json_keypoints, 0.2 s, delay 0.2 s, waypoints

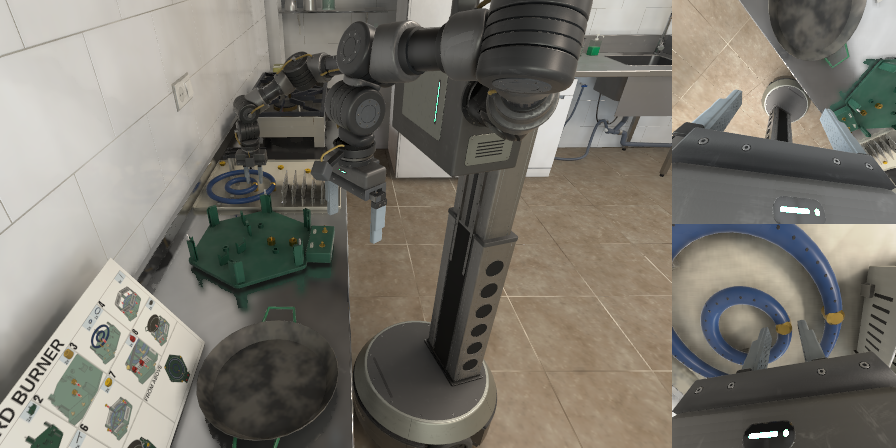R 528 -562 51, 0 0 -100, -96 29 0, 38. L 418 324 383, 0 0 -100, 38 -93 0, 110. Base. Camera 622 927 790, -23 -81 -54, -96 28 -1
{"right": {"points": [527.8, -562.1, 171.2, 555.3, -570.4, 51.2, 499.8, -553.9, 51.3]}, "left": {"points": [417.8, 324.3, 503.1, 442.1, 264.0, 383.1, 393.2, 384.4, 383.1]}, "base": [0.0, 0.0, 0.000]}

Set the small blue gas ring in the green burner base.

{"right": {"points": [528.1, -561.8, 140.0, 555.8, -570.3, 20.0, 500.2, -553.8, 20.0]}, "left": {"points": [417.6, 325.5, 502.4, 441.6, 264.4, 382.7, 393.5, 385.2, 382.1]}, "base": [0.0, 0.0, 0.001]}
